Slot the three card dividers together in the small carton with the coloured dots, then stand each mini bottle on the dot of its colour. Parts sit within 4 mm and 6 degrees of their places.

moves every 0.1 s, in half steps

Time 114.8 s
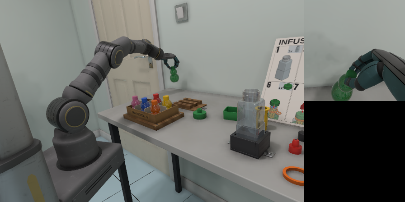C517 R524537529522588543597474502017t512525604i517554605m503554605e457505434

R430472382500542500500
R428490377498544499500
R429498375498544499500
R427500374498544499500
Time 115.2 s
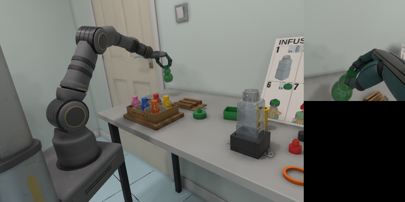C517 R513534511532587537594474480017t512525604i517554605m503554605e447491423

R427500374499544502500
R427500374499544502500
R426502376497544501500
R429502375497544501500
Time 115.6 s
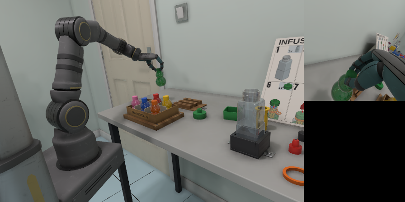C517 R502533491540587529587474458017t512525604i517554605m503554605e437484412

R428502377497544501500
R428504377497544501500
R430506382499542502500
R442516402499536502500
